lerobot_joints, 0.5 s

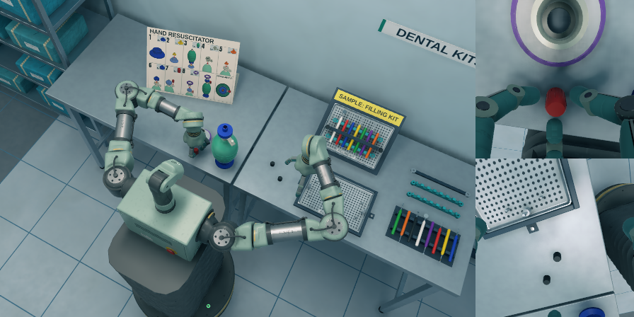R joints 117 63 -98 108 -119 127 49, 428 -359 170, 0 0 -100, -66 75 0, 142, tips 0 -82 147, 71 41 147, -71 41 147. L joints 95 33 -94 124 -121 105 8, 395 115 29, 0 0 -100, 66 -75 -1, 36, tips 0 26 147, 22 -13 146, -22 -13 146. Torso joints 285. Base. Camera -350 -415 1673, 43 19 -89, 46 -89 4
{"right_j1.pos": 117.0, "right_j2.pos": 63.4, "right_j3.pos": -97.6, "right_j4.pos": 107.6, "right_j5.pos": -118.9, "right_j6.pos": 127.1, "right_j7.pos": 48.8, "right_grip.pos": 100, "right_thumb_x.pos": 0.0, "right_thumb_y.pos": -81.6, "right_thumb_z.pos": 147.0, "right_index_x.pos": 70.9, "right_index_y.pos": 40.6, "right_index_z.pos": 146.6, "right_middle_x.pos": -70.7, "right_middle_y.pos": 40.5, "right_middle_z.pos": 146.6, "left_j1.pos": 94.6, "left_j2.pos": 33.3, "left_j3.pos": -94.3, "left_j4.pos": 123.5, "left_j5.pos": -120.8, "left_j6.pos": 104.8, "left_j7.pos": 8.2, "left_grip.pos": 25, "left_thumb_x.pos": 0.0, "left_thumb_y.pos": 26.1, "left_thumb_z.pos": 146.5, "left_index_x.pos": 22.0, "left_index_y.pos": -13.1, "left_index_z.pos": 146.3, "left_middle_x.pos": -22.1, "left_middle_y.pos": -13.1, "left_middle_z.pos": 146.3, "t1.pos": 284.7, "forward.pos": 0.0, "left.pos": 0.0, "turn_left.pos": 0.0}

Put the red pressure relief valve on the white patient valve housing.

{"right_j1.pos": 116.9, "right_j2.pos": 63.4, "right_j3.pos": -97.6, "right_j4.pos": 107.6, "right_j5.pos": -118.9, "right_j6.pos": 127.1, "right_j7.pos": 48.8, "right_grip.pos": 100, "right_thumb_x.pos": 0.0, "right_thumb_y.pos": -81.6, "right_thumb_z.pos": 147.0, "right_index_x.pos": 70.8, "right_index_y.pos": 40.4, "right_index_z.pos": 146.8, "right_middle_x.pos": -70.7, "right_middle_y.pos": 40.4, "right_middle_z.pos": 146.9, "left_j1.pos": 94.6, "left_j2.pos": 33.5, "left_j3.pos": -94.3, "left_j4.pos": 123.7, "left_j5.pos": -120.8, "left_j6.pos": 104.7, "left_j7.pos": 8.3, "left_grip.pos": 17, "left_thumb_x.pos": 0.0, "left_thumb_y.pos": 19.2, "left_thumb_z.pos": 146.5, "left_index_x.pos": 17.0, "left_index_y.pos": -9.5, "left_index_z.pos": 146.4, "left_middle_x.pos": -17.0, "left_middle_y.pos": -10.5, "left_middle_z.pos": 146.4, "t1.pos": 284.7, "forward.pos": 0.0, "left.pos": 0.1, "turn_left.pos": 0.0}
